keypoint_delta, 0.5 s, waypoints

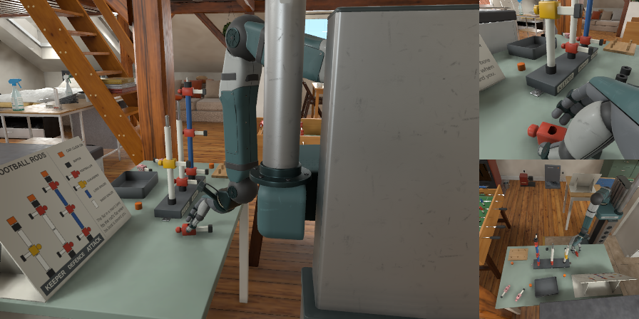R -144 470 937, -64 77 -4, -7 0 100, 38, tips 15 20 124, 21 73 125, 4 73 125. Base. Camera 504, 0 28 96, 100 0 0

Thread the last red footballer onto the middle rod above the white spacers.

R500511499499500513501500487t500506500i500493500m500491500 B500500500
